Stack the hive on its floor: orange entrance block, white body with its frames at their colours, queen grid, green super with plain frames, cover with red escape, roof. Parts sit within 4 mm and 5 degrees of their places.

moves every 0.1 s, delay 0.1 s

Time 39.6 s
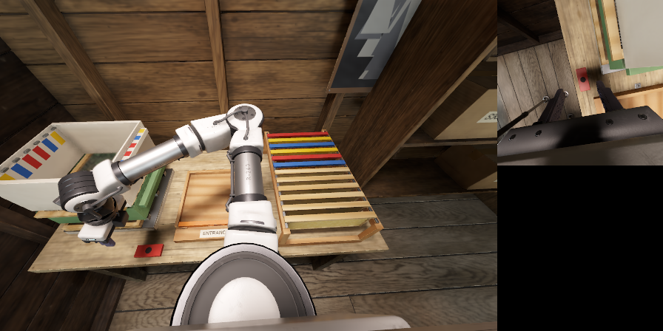C549 R401624294471596500495498600060e498563336

R491447504500500498500
R485449507500500497500
R479452510500500497500
R472459514500500495494
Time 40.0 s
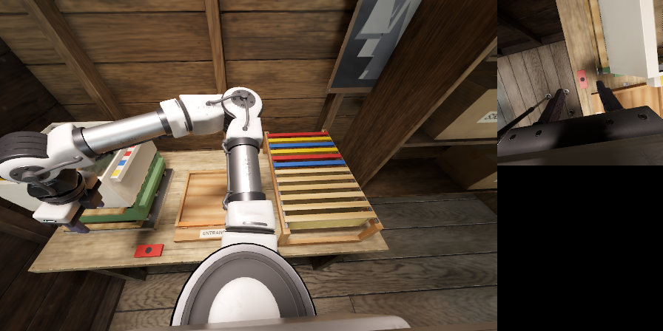C549 R396602296474596500495498600060e495552334

R465466517500500494500
R458475520500500493489
R455484522500500493500
R453493523501500492495
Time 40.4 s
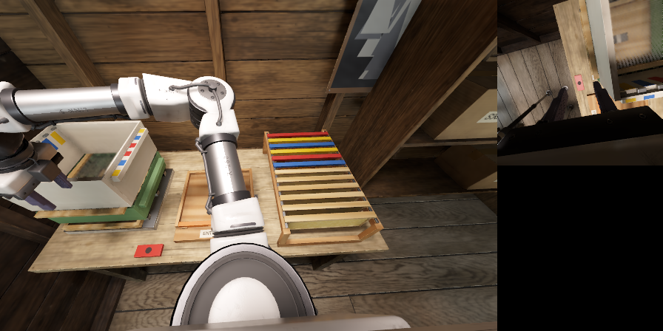C549 R381589303482598500495499600049e480545330

R452500524501500492500
R452504524501501493500
R452507524501501493500
R457508521501500493500
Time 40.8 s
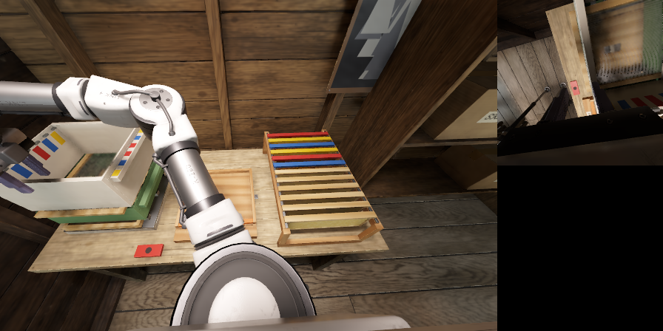C549 R362587313493600501496499600044e457545321

R466507517501500495500
R479505511502500497500
R491503506
hold
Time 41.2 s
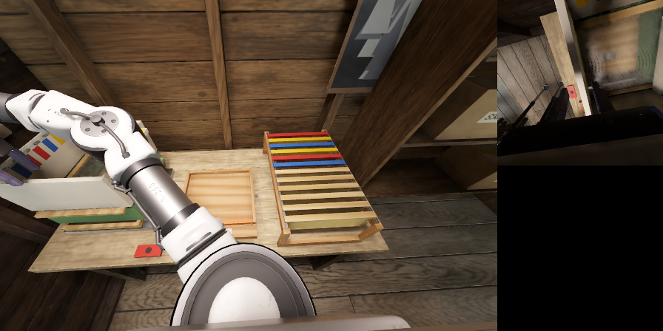C549 R349589319500600502496498600044e438549309

hold
hold
hold
R505510500
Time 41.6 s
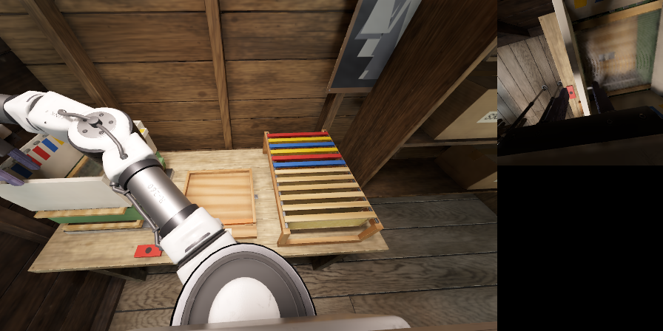C549 R349589319500600502496498600044e437549308

R509521500
R509530500
R506532500
R503531499
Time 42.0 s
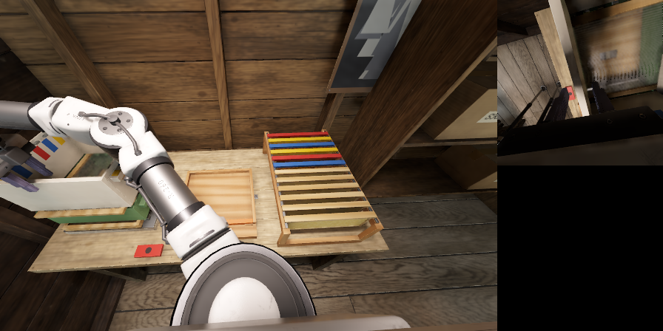C549 R352598319500600502496497600044e441552313

R501528500
R500525500
R500521500
R500512500
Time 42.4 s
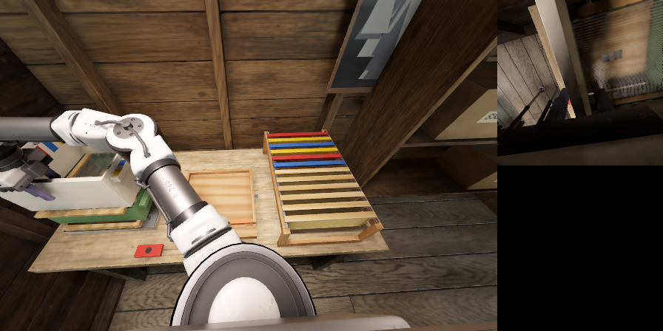C549 R353610319500600502496498600044e443557316

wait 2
R500500500500500500460
R500500500500500500460
R500500500500500500460
hold
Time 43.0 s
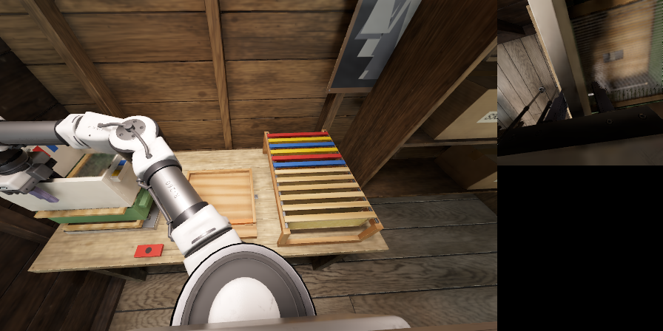C549 R353612320500600502496498600044e443558316

R500500500500500500466
hold
hold
R500500500
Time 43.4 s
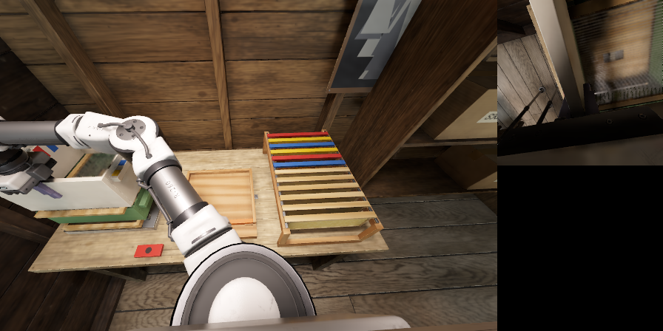C549 R353612319500600502496498600014e443558316

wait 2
R500486500
R501472500
R507458500
R516450501
R529457502
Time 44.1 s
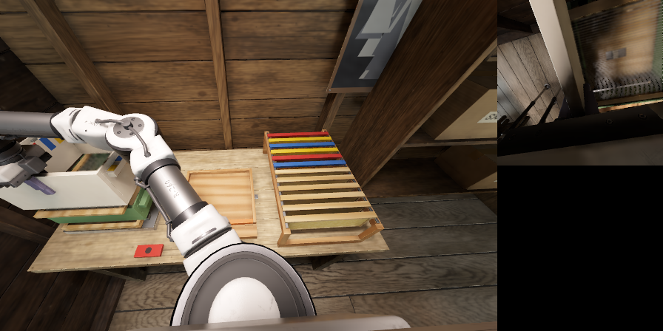C549 R354604318501600496496504600014e444556315

R541473502
R550492502
R555500502505500500500
R558503501
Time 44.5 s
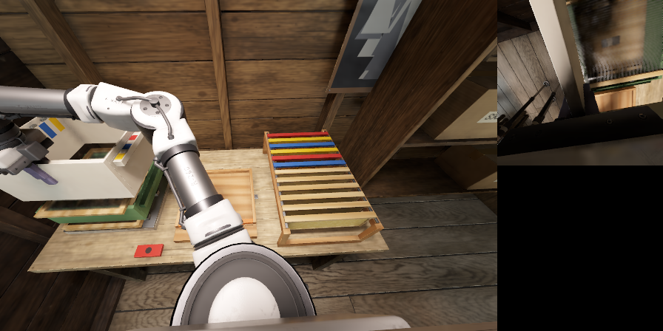C549 R369593319499600498496502600014e459548323

R558503501506500499500
R558503501
R557503501e554497509
R558503501506499500500e555497505
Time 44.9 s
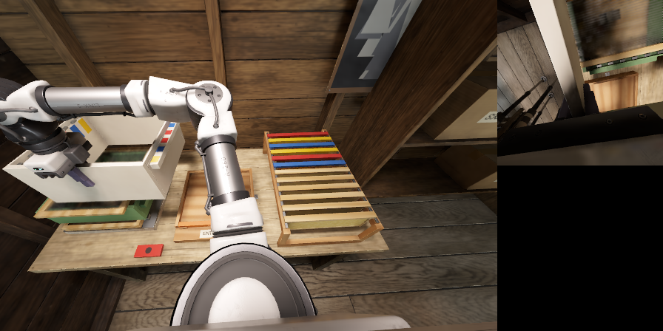C549 R393597318500600498497502600014e482547331

R558503502
R558503502
R557503501506500499500
R557505501
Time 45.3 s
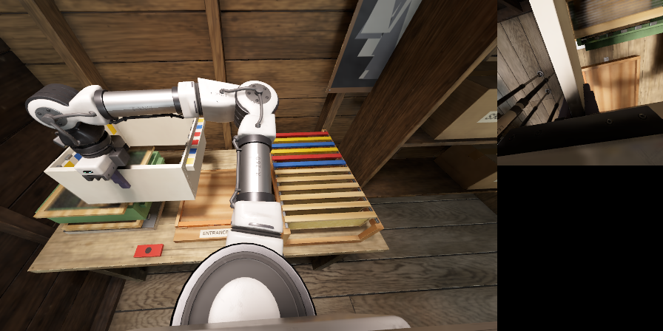C549 R416599318500600498496502600014e506548332

R557507501506500500500
R556511501
R554516501
R550524501506500499500
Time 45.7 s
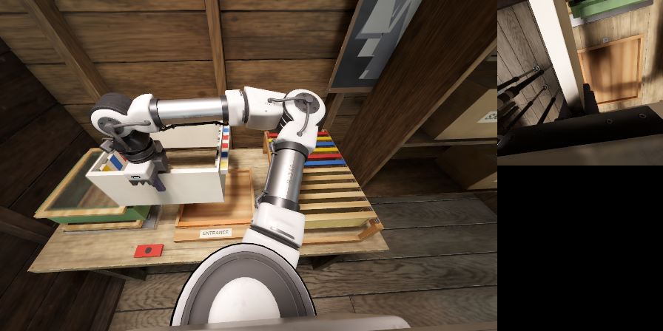C549 R440604318500600499495501600014e530552328

R545532502
R537539501
R529543501
R521547501
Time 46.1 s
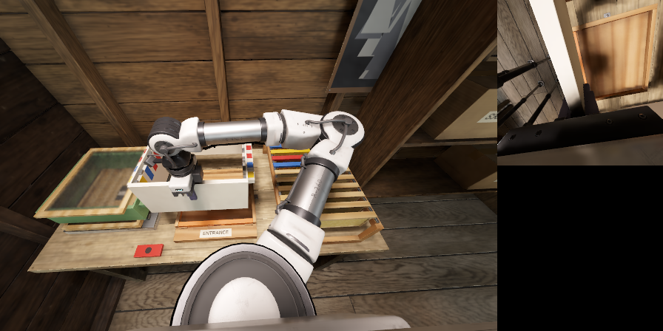C549 R459618318501600499495501600014e549560320

R514548501
R508540501
R503528501
R501513502
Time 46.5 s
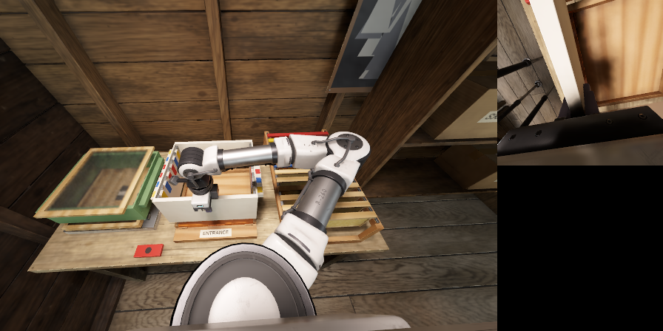C549 R466639317501600498495502600014e555570317

hold
hold
hold
hold
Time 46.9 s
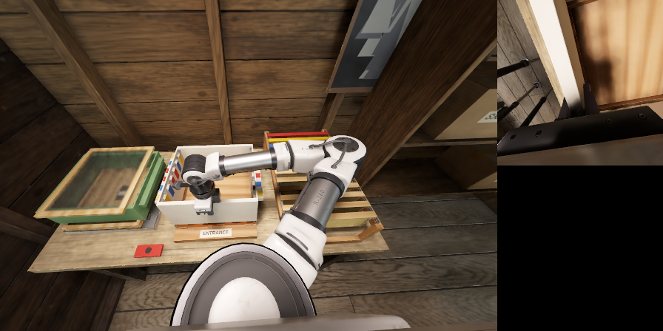C549 R466643317501600499495502600014e555572317

R500495501508500501500
R500499501
R500504502508500500500e499502501
R500508501507500500500
